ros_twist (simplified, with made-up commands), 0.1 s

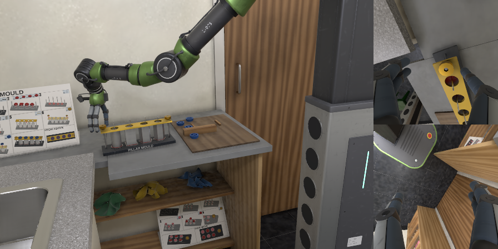R 179 -159 904, 26 16 -95, 72 62 30, 126, tips 0 -75 146, 12 74 147, -12 74 147. L 405 755 991, -13 4 -99, 94 -31 -13, 100, tips 0 59 145, 12 -58 147, -12 -58 147. Base. Camera -814 583 1384, 93 -14 -33, -17 -98 -6

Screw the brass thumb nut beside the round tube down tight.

right_twist: {linear: {x: 0.000, y: 0.000, z: 0.000}, angular: {x: 0.00, y: 0.00, z: 0.00}}
right_gripper: {position: 0.126}
right_thumb: {thumb_x: 0.000, thumb_y: 0.000, thumb_z: 0.000}
right_index: {index_x: 0.000, index_y: 0.000, index_z: 0.000}
right_middle: {middle_x: 0.000, middle_y: 0.000, middle_z: 0.000}
left_twist: {linear: {x: -0.009, y: 0.008, z: 0.004}, angular: {x: 0.03, y: 0.05, z: 0.08}}
left_gripper: {position: 0.100}
left_thumb: {thumb_x: 0.000, thumb_y: 0.000, thumb_z: 0.000}
left_index: {index_x: 0.000, index_y: 0.000, index_z: 0.000}
left_middle: {middle_x: 0.000, middle_y: 0.000, middle_z: 0.000}
cmd_vel: {linear: {x: 0.000, y: 0.000}, angular: {z: 0.00}}
